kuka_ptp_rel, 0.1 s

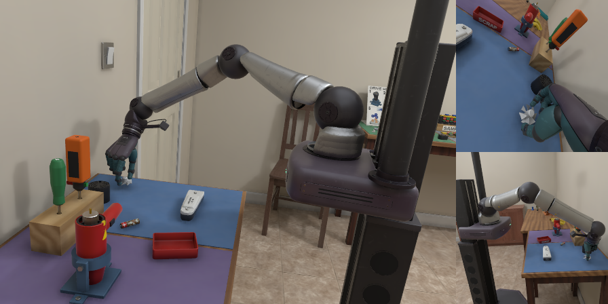R joints 26 76 30 51 8 64 -107, 661 -31 32, 0 0 -100, 5 100 0, 24, tips 15 20 124, 15 73 125, 6 43 68, -10 40 60, -21 39 54. Torso joints 720. Base. Camera 96 907 463, 24 -93 -29, -96 -27 9

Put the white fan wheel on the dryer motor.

GRIP(8.9)
SET_middle({middle_x 0.0, middle_y 0.0, middle_z -1.5})
